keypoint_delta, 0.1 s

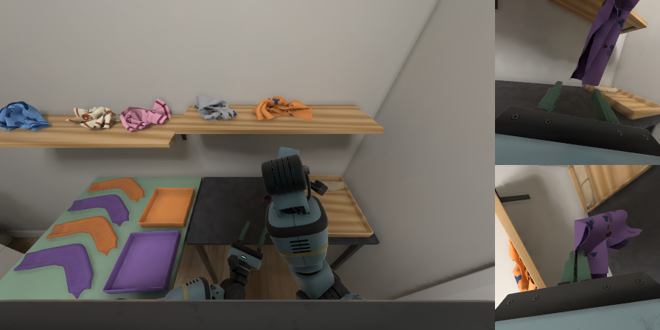R 119 349 374, 24 61 75, -19 79 -58, 3. L 31 587 300, 38 -20 90, 92 2 -39, 57. Base. Head 0 42. Camera 679, 0 67 74, 100 0 0

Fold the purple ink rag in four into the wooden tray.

R500493500501492504499500500 L485487518537500470514500505 B500500500
